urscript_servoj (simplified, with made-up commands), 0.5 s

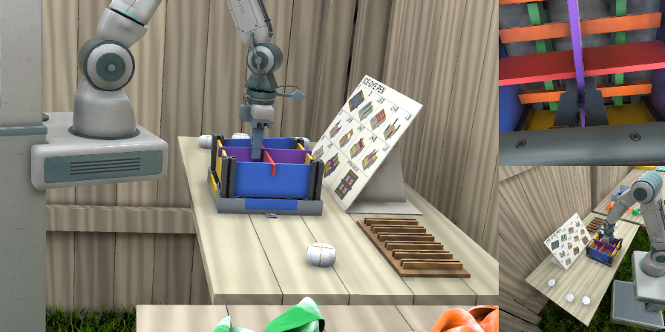R joints 9 23 -24 133 20 28 -28, 370 -180 111, -1 0 -100, -36 -93 0, 5. Torso joints 544. Base. Camera -481 -1554 544, 50 82 -28, 86 -50 8
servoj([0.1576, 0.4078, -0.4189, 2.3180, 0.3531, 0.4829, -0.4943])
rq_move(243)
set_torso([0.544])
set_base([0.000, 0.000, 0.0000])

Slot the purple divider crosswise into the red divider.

servoj([0.1742, 0.4281, -0.4001, 2.3218, 0.3729, 0.4586, -0.5120])
rq_move(255)
set_base([0.000, 0.000, -0.0002])
